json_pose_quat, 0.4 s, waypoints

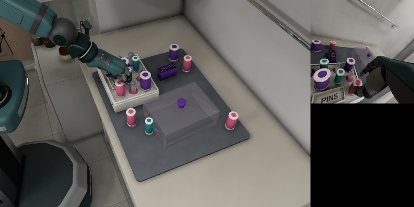R 499 -55 129, 14 24 -96, 86 -51 0, 21, tips 15 22 124, 16 72 125, 7 44 72. Base. Camera 498 -725 773, 12 64 -76, 99 -17 1
{"arm": {"position": [0.499, -0.055, 0.129], "rotation": [0.068, -0.861, -0.489, -0.120], "gripper": 0.021, "thumb": [0.015, 0.022, 0.124], "index": [0.016, 0.072, 0.125], "middle": [0.007, 0.044, 0.072]}, "base": [0.000, 0.000, 0.000]}

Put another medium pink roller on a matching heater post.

{"arm": {"position": [0.513, -0.117, 0.120], "rotation": [0.062, -0.889, -0.437, -0.124], "gripper": 0.024, "thumb": [0.015, 0.020, 0.124], "index": [0.016, 0.074, 0.125], "middle": [0.007, 0.044, 0.073]}}
